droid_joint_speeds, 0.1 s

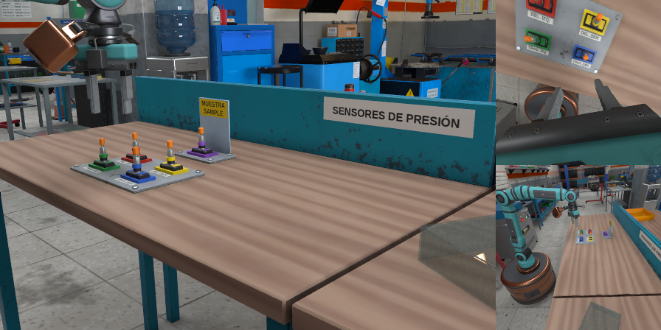R joints -14 3 94 0 83 143, 672 156 163, 0 0 -100, 79 -62 0, 60. Camera 543 -873 296, 36 90 -25, 92 -38 -2

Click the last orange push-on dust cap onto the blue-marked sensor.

done
